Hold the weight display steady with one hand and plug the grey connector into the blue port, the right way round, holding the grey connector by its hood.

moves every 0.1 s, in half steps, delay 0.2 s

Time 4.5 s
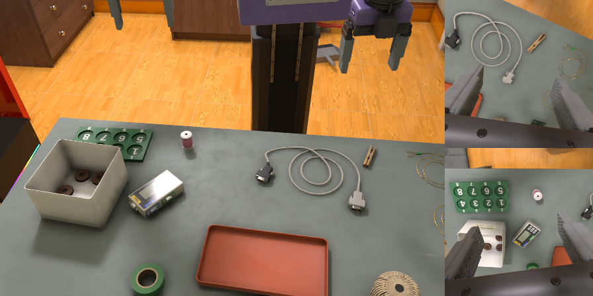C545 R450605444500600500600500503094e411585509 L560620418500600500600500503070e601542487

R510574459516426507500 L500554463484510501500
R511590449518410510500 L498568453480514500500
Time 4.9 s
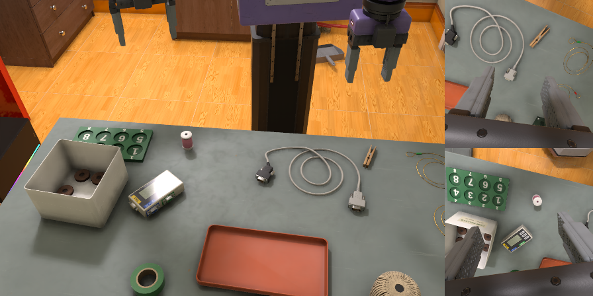C545 R451613440496600505595502530094e412583506 L560625415500600494600500500060e601543486

R511600441517400514500 L500586446473516501500
R510600439514398517500 L500584443475518503500
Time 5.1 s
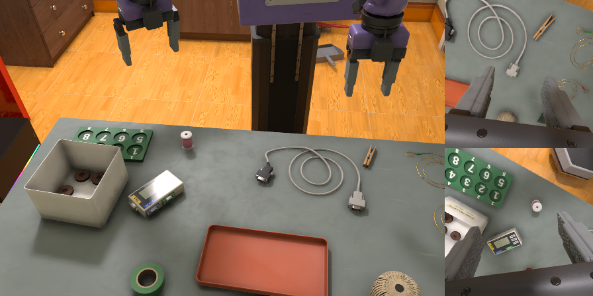C545 R452620435491599510584502554094e414581502 L560631411499599489600500496060e600544484

R508598438513398518500 L498584445473518504500
R508598435509398520500 L498584445473518504500
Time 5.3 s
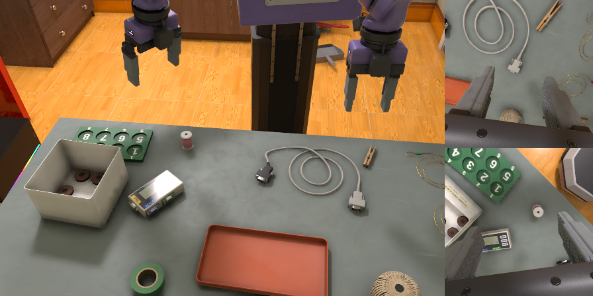C545 R453628431485598511567502574094e417578497 L560638406498598482600500491060e599546482

R510598434507398521500 L498584445473518504500
R511598432503398523500 L497582446473516504500
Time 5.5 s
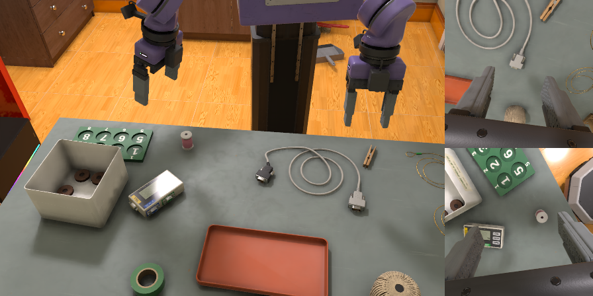C545 R453635426477597510545501589094e420577492 L560644402496597476599500486060e598548479

R513598431500398523500 L497580449475516506500
R513596431497400523500 L497574452477514506500
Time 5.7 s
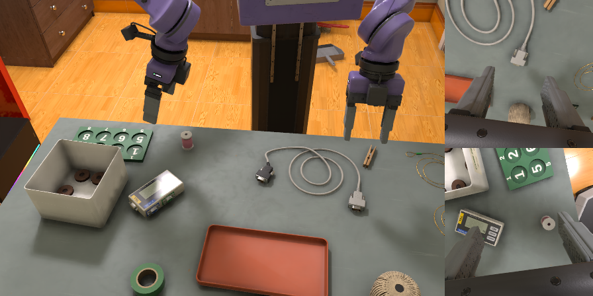C545 R454643421470595505520501598094e422577487 L559651398494595470598500482060e597551476

R515594431493402521500 L497566458479514504500
R515588436492408520500 L498558462482512504500
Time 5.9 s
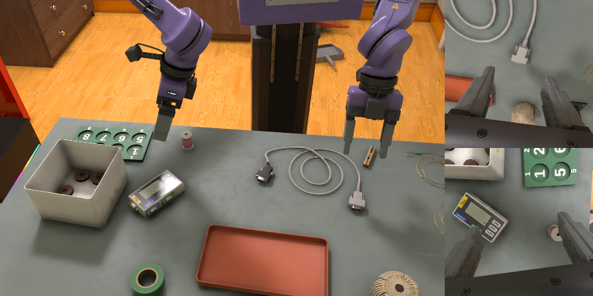C545 R455650416464593496493501600094e425577483 L559657394492593464598500478060e596554473

R515578442492416517500 L497550466482510504500
R513564453492430514500 L497542472484508504500
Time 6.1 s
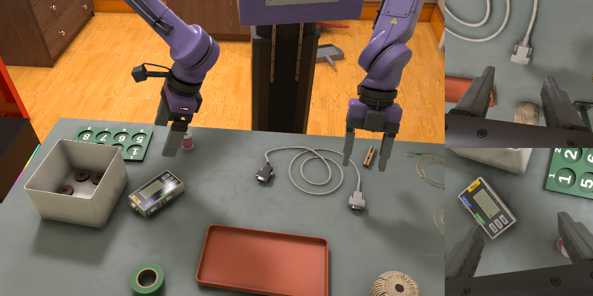C545 R456658410461591486468501595094e427579480 L559662391489591460597500474060e595558471

R511550460494444511500 L497534477489508503500
R508534475496462507500 L499524484492506503500
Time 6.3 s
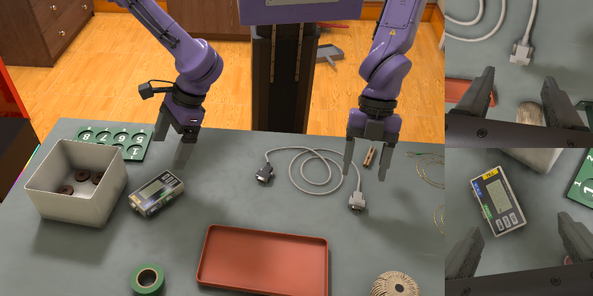C545 R457664406461589476448500585094e428581478 L559666388487589456596500472060e594561469

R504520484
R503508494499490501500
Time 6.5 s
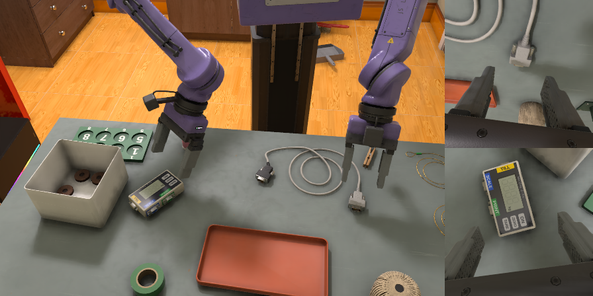C545 R458668403463587469436500576094e428583477 L558669386485587454595500470060e593563467

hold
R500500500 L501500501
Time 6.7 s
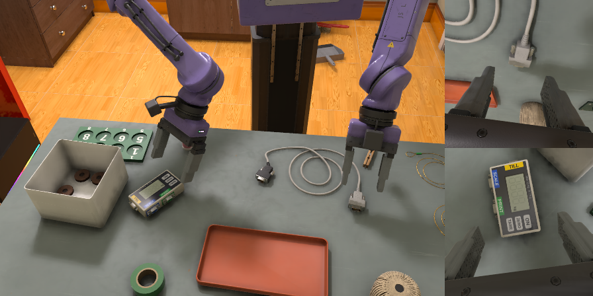C545 R458669402464587466431499573094e428584476 L558670385484587453595500469060e593564467

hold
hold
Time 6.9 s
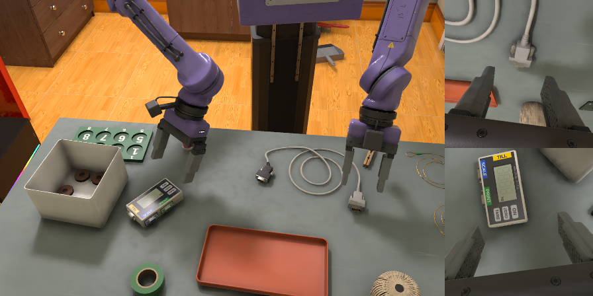C545 R458670402464587466431499572094e428584476 L558670385484586452595500469060e593564467

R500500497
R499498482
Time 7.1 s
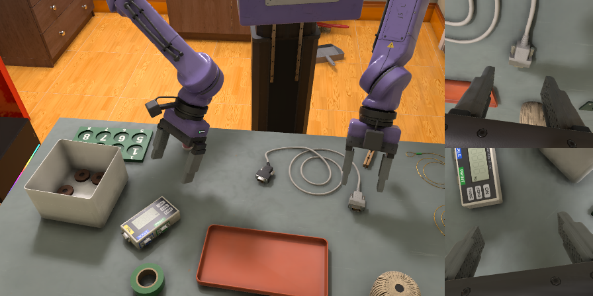C545 R458670402464587466430500572094e428584476 L558670385484586452595500469060e593564467

R498498462
R498498439
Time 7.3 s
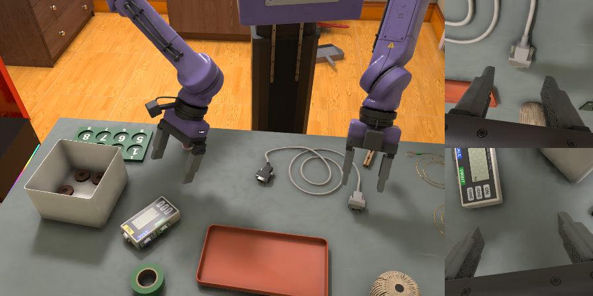C545 R458670401464587466431500572094e428584476 L559670385484586452595500469060e593564467

R498498425499500499500
R498498422
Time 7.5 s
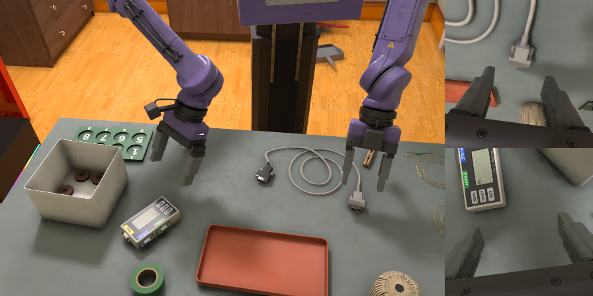C545 R458669398464587466431500572094e429584475 L559670386484586452595500469060e593564467

R498498428
R498496439497500500500
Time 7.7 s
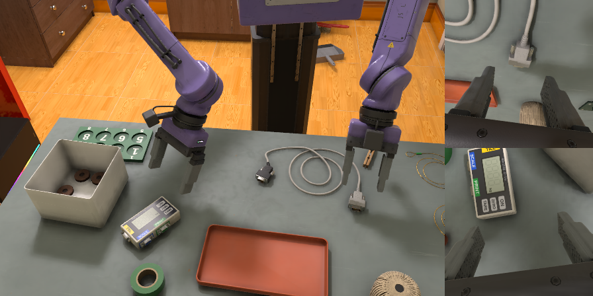C545 R458669393464587466431500572094e432585472 L559670385484586452595500469060e593564467

R498496453
R498498470
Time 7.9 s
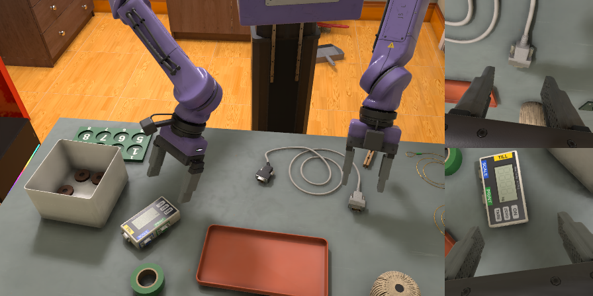C545 R458669387464587466431500572094e434586470 L559670385484586452595500469060e593564467

R500498483 L500500500
hold
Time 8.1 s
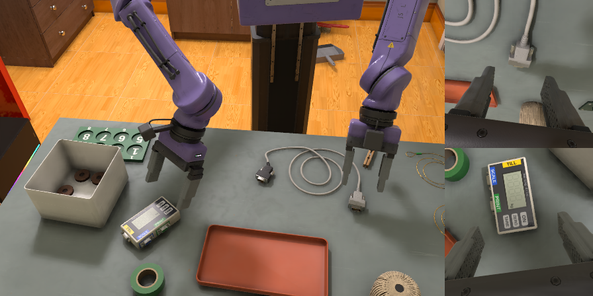C545 R457669383464587465431500572094e437586468 L559670385484586452595500469060e593564467

hold
hold
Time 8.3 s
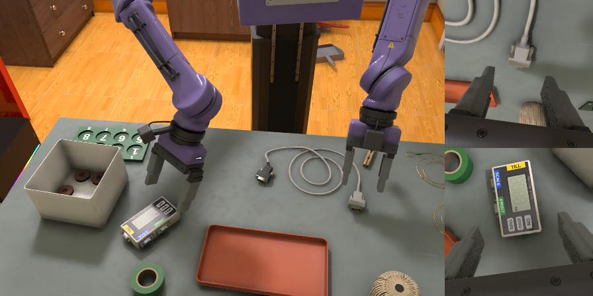C545 R457669382464586465431500572094e437587467 L559670385484586452595500469060e593564467

R496514499 L499514496500498500496
R494530497501502501500 L496528493501496499500
R491544494 L494542492
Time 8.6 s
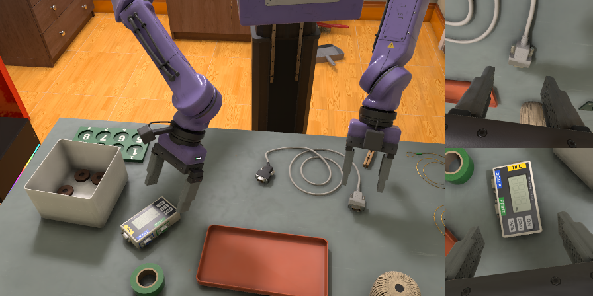C545 R457669382464586465431501572094e438587467 L559670385484586452595500469060e593564467

R493550493 L494548492
R494546494 L496544493
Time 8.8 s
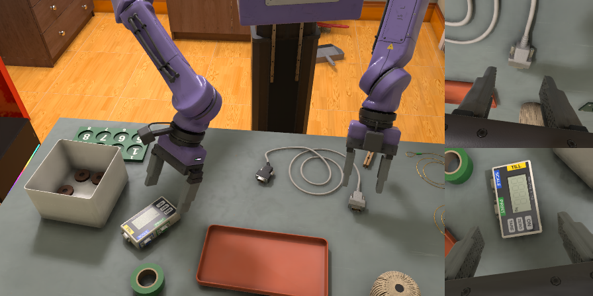C545 R457670382464586465431501572094e438588466 L558671385485586452595500469056e592565466

R497538497 L499538496
R499528499 L500528497
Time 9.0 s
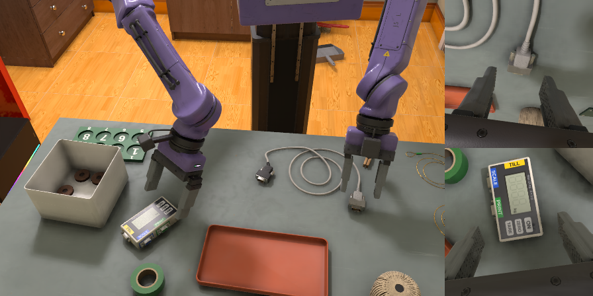C545 R456674381463586466431500573094e439589465 L558675384485587453595500470056e590568465

R499520499 L501520499
L500512497
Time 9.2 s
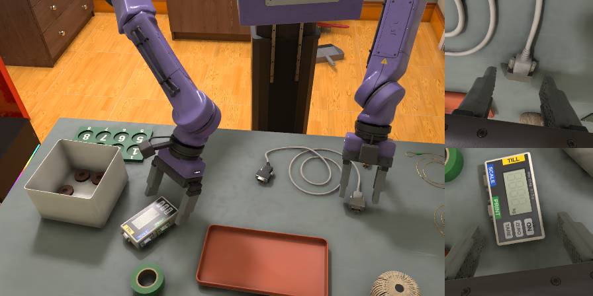C545 R456678381463586466431500573094e439591464 L558678384486587453596500470056e589571464

hold
hold
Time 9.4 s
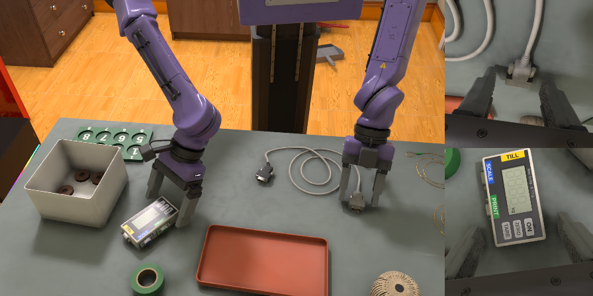C545 R456680381463586466431500573094e440592464 L558680384486587453596500470056e589572463

R500500500500500500460 L499500501500500500460
R500500500500500500460 L500498503500500500460
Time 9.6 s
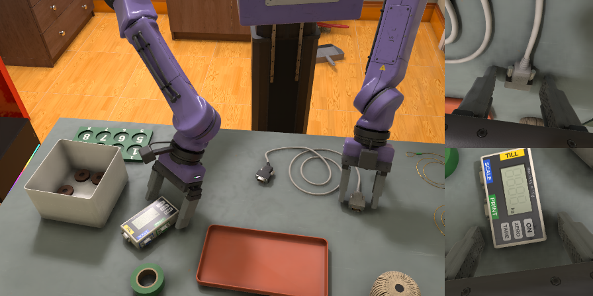C545 R456680381463586466431500573094e440593464 L558681383485587453596500470056e589573463

R500500500501500499460 L500500500500500500460
R500500500501500499490 L500500500500500500490
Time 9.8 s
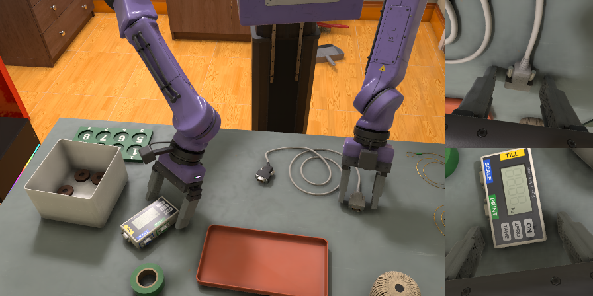C545 R456680381463586466431500573080e440593464 L558681383486587453596500470054e589573463

R500500500500500500490 L500500500500500500490
R500500500500500500490 L500500500500500500490
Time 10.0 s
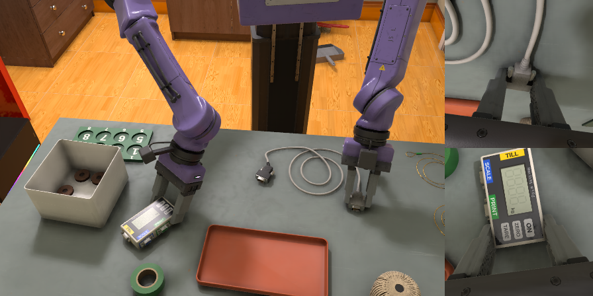C545 R456680381463586466431500573060e440593464 L558681384485587453596500470032e589573463

hold
hold
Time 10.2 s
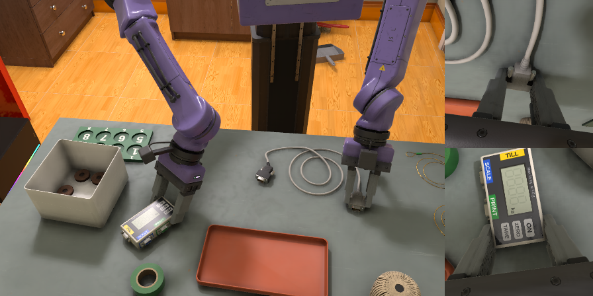C545 R456680381463587466431500573060e440593464 L558681383486587453596500470032e589573463

hold
hold
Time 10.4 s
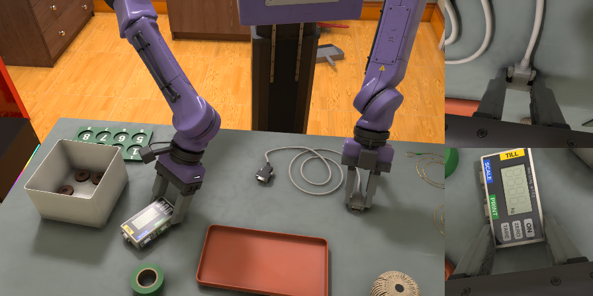C545 R456680380463587466431500573060e440593464 L558681383486587453596500470032e589573463

R503496508500488500500 L494476503
R506494517500474500500 L483452506500504500500
R510494530500454500500 L456428516500514500500
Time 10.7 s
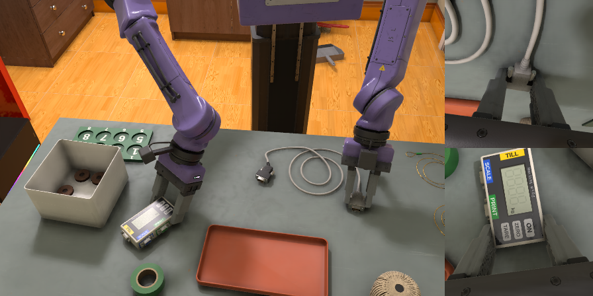C545 R456680380463587466431500573060e440593464 L558681383486587453596500470032e589573463

R513494538500442500500 L429422528500524500500e517458520
R516496544499434499500 L400438541500534500500e509470514
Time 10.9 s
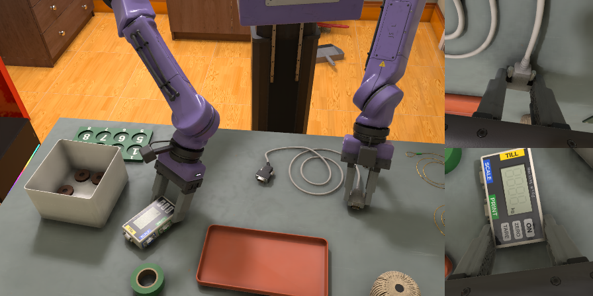C545 R456680382466587463426499568060e439592465 L556678384485587453595500470032e589571464

R517498545500430500500 L380460550500540500500e497486508
R519498547500428500500 L367482554501544501500e486504500
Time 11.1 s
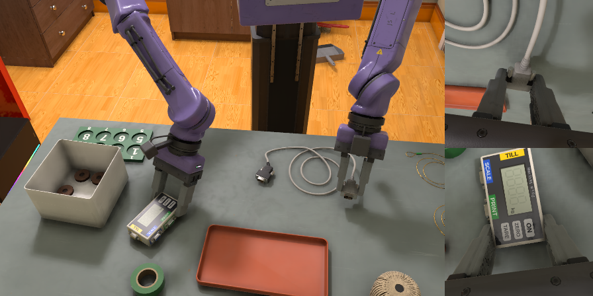C545 R457680384472587458417500555060e434591468 L551671386482587454593500464032e590567465

R519498547500428500500 L363498558501546501500e479516496
R519498549500428500500 L360504561500546503500e477526492
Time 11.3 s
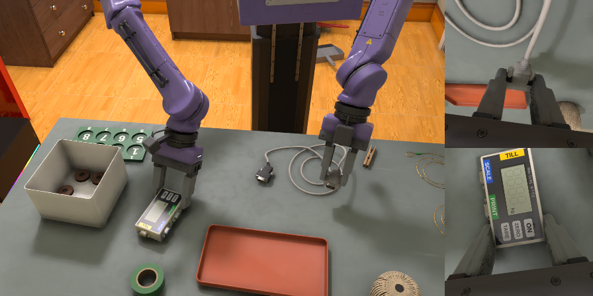C545 R458680388480587454408500539060e429591473 L542668390478587456589499454032e590565466

R519498549500430500500 L360504561499546501500
R517498551500428500500 L362506560499546501500
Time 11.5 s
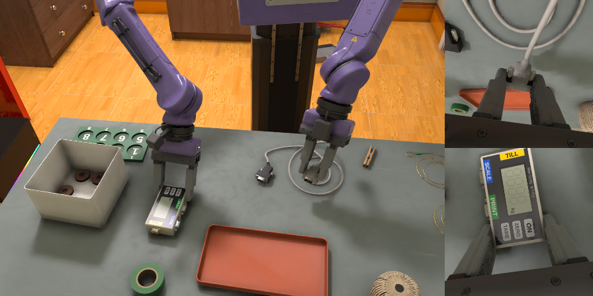C545 R460680392490587451402499520060e425591478 L531668394472587459582500443032e588566466

R517498551499430499500 L363510556499544501500
R516500549499432499500 L369520547501540501500
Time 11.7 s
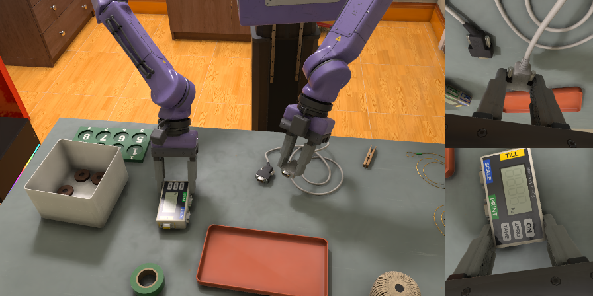C545 R461680395499587450400499501060e421591483 L520669399467587463575500434032e586568466

R516500547499436499500 L381528534501534501500
R514500542500444500500 L402538516501524501500
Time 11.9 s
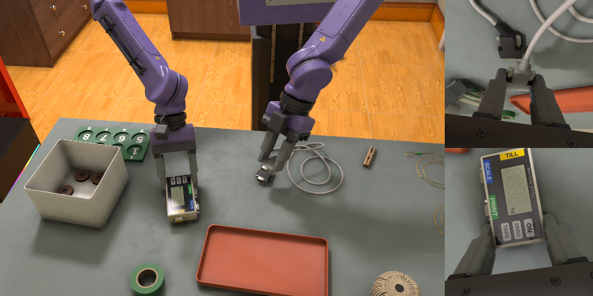C545 R463680399509587451402500482060e418592487 L510670403463587467567500425032e584572465

R513500535500452500500 L426544497e466586486
R510502527500462500500 L449544486499506501500e476580490
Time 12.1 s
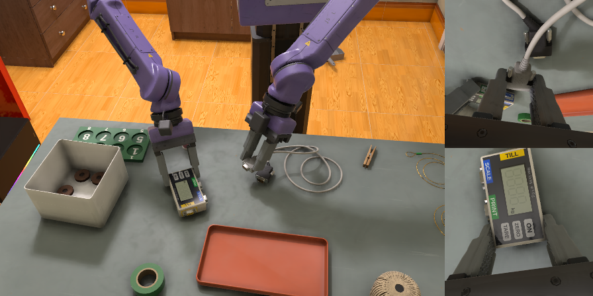C545 R464680403517587453406500465060e415593492 L500672405460587471559500420032e580577464

R507504521500472500500 L466536483
R504504513500482500500 L482524487
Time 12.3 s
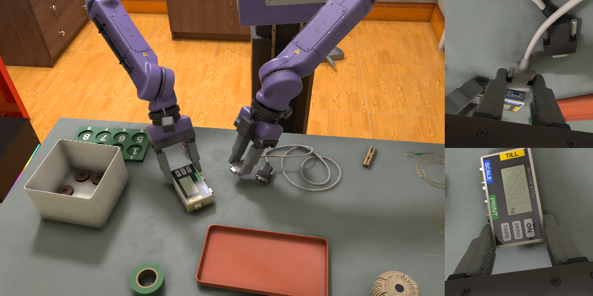C545 R465680406523587456411500454060e414594494 L495675405459587473556501417032e577583463

hold
hold
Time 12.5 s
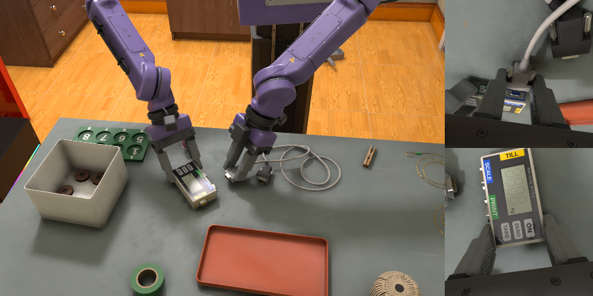C545 R465680407526587457415500447060e413595495 L492678404459587473556501417032e576590462

hold
R501498501
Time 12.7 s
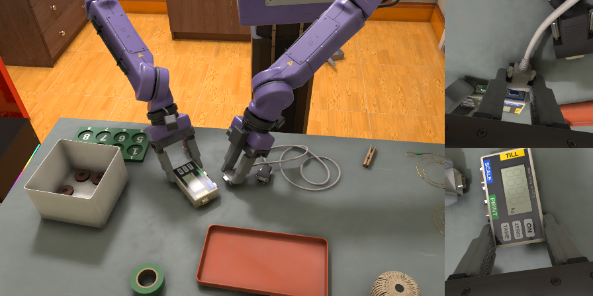C545 R465680408527587458417500445060e413595496 L491679403459587472556500417032e575592462

hold
L500500500
L492502497
L484502493e494526500
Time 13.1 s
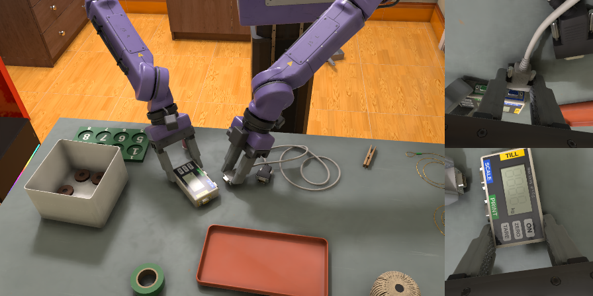C545 R465680408527587458417500445060e413595496 L491679403459587472556500417032e575592462

L479502490
L482502490
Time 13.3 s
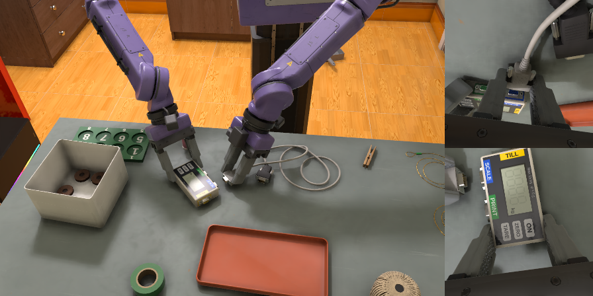C545 R465680408527587458417500445060e413595496 L491679403459587472556500417032e574592462

L487500493
hold
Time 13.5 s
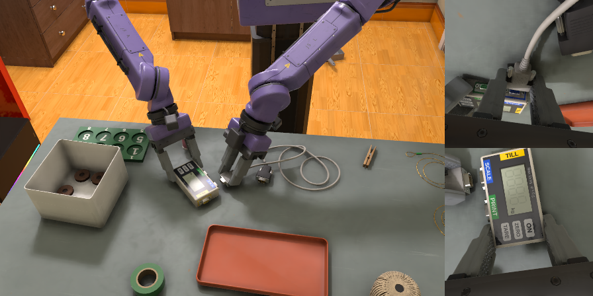C545 R465680408527587458417500445060e413595496 L489679402459587473556500417032e574595462

hold
hold
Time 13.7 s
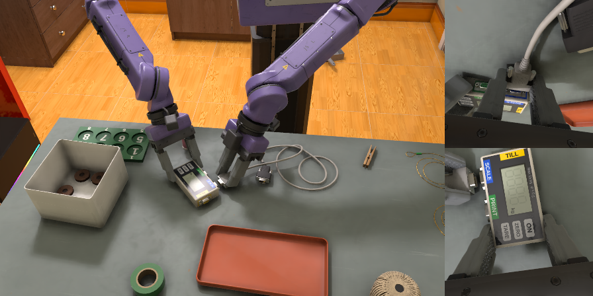C545 R465680408527587458417500445060e413595496 L488680402459587472556500417032e573597462

hold
L499498499501500501500
L496498499e508514497
L494498497
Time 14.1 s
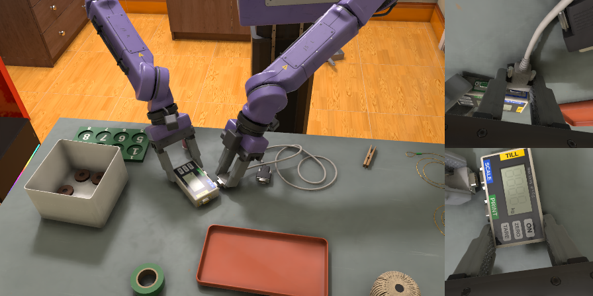C545 R465680408527587458417500445060e413595496 L488680402459587472556500417032e573597462

R501500501 L494498494
R504500501501498499500 L493500493
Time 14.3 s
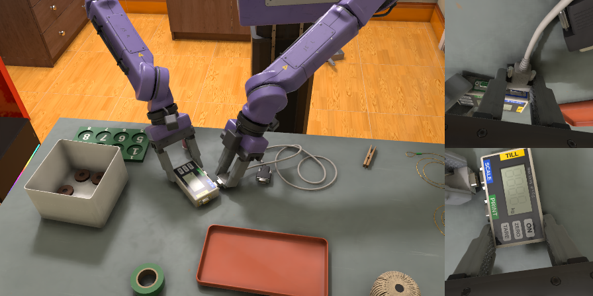C545 R465680408527587458417500445060e413595496 L488679401458587473556501417032e573598462

R507500504501496499500 L491500494499500501500
R509500506501494499500 L489500494
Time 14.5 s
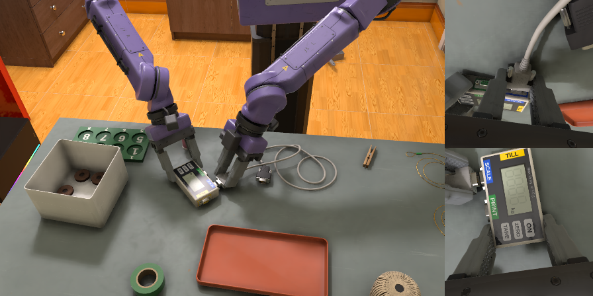C545 R465680408527587458417500445060e413595496 L487679401458587473556501417032e573599462

R511500506501490499500 L489500494
R516500507 L487500493
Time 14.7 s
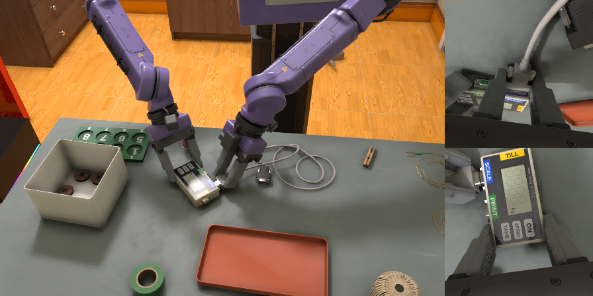C545 R466680408528587458417500445060e413595496 L487679401458587473556501417032e572600462

R518500507501486496500 L487500493
R520500508 Le494518503
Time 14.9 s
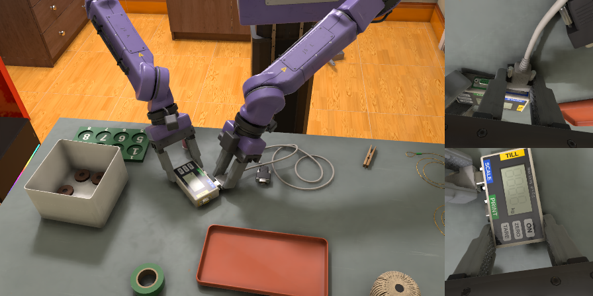C545 R465680408527587458417500445060e413594496 L486679400458587473556501417032e572601462

Re500504500 L489500494499500504500
R517500508503488497500
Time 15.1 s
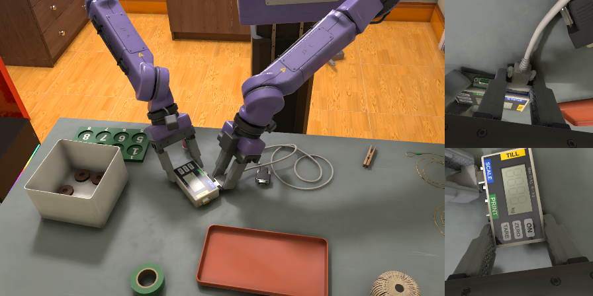C545 R466680408528587458417500445060e413594496 L486679400459587473556501417032e571602463

hold
L490500499
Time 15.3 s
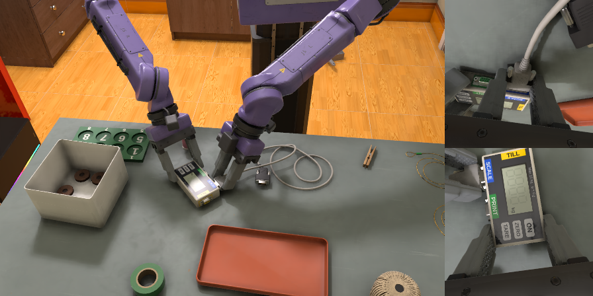C545 R466680408528586459417500444060e413594496 L486679400459587473556500417032e571602462

hold
hold
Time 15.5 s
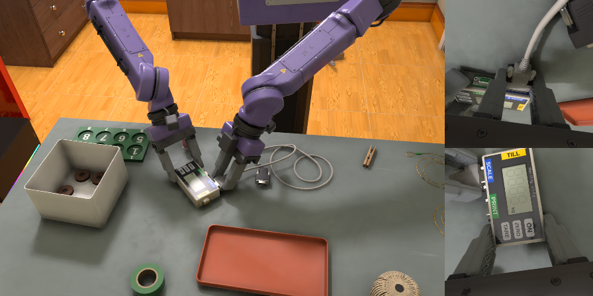C545 R466680408528587459417500444060e413595496 L486679400459587473556501417032e572603462

hold
R510500507501492499500 L492500500
R506500506500496500500 L493500501
R501500504500500500500 L497500503
R499500501500502500500 L499500504499500501500
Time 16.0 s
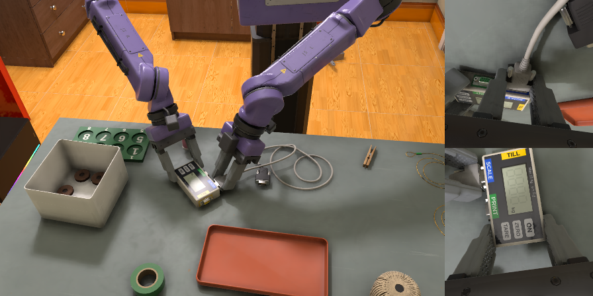C545 R466680408528587459417500444060e413595496 L486679400459587473556501417032e572603462

R497500500500504500500
R494500497 L501498504
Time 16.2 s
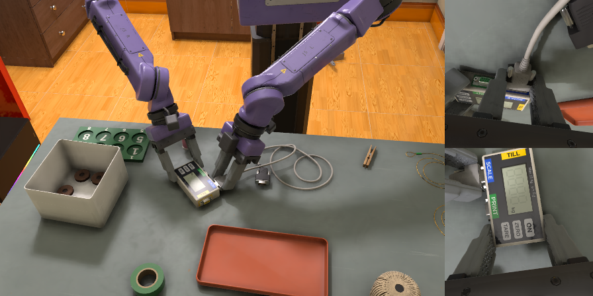C545 R466680408528587459417500444060e413595496 L486679400458587473556501417032e572603462

hold
hold
